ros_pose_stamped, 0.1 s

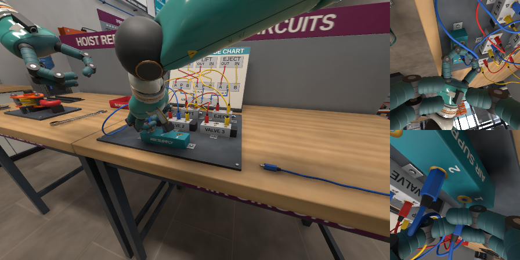R 558 129 912, 66 27 -70, -61 74 -29, 0, tips 0 -8 130, 12 0 129, -12 13 132. L 527 263 1033, -3 -75 -67, 90 -31 31, 20, tips 0 19 129, 12 -18 131, -12 -18 130. Base. Head 0 26. Camera 200 0 1057, 90 0 -43, 0 -100 0
right_pose: {position: {x: 0.5576, y: 0.1291, z: 0.9122}, orientation: {x: -0.359, y: 0.849, z: -0.006, w: 0.387}}
right_gripper: {position: 0.0000}
right_thumb: {thumb_x: 0.0000, thumb_y: -0.0082, thumb_z: 0.1303}
right_index: {index_x: 0.0115, index_y: -0.0003, index_z: 0.1285}
right_middle: {middle_x: -0.0115, middle_y: 0.0130, middle_z: 0.1317}
left_pose: {position: {x: 0.5273, y: 0.2628, z: 1.0330}, orientation: {x: 0.777, y: 0.478, z: -0.229, w: 0.339}}
left_gripper: {position: 0.0204}
left_thumb: {thumb_x: 0.0000, thumb_y: 0.0192, thumb_z: 0.1294}
left_index: {index_x: 0.0115, index_y: -0.0183, index_z: 0.1308}
left_middle: {middle_x: -0.0115, middle_y: -0.0183, middle_z: 0.1305}
base: {forward: 0.0000, left: 0.0000, turn_left: 0.000}
head: {pan: 0.001, tilt: 0.449}

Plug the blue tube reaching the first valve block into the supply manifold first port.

right_pose: {position: {x: 0.5576, y: 0.1281, z: 0.9062}, orientation: {x: -0.359, y: 0.849, z: -0.006, w: 0.387}}
right_gripper: {position: 0.0006}
right_thumb: {thumb_x: 0.0000, thumb_y: 0.0008, thumb_z: 0.1242}
right_index: {index_x: 0.0115, index_y: -0.0025, index_z: 0.1265}
right_middle: {middle_x: -0.0115, middle_y: 0.0016, middle_z: 0.1265}
left_gripper: {position: 0.0199}
left_thumb: {thumb_x: 0.0000, thumb_y: 0.0189, thumb_z: 0.1293}
left_index: {index_x: 0.0115, index_y: -0.0184, index_z: 0.1310}
left_middle: {middle_x: -0.0115, middle_y: -0.0187, middle_z: 0.1306}
base: {forward: 0.0000, left: -0.0001, turn_left: 0.000}
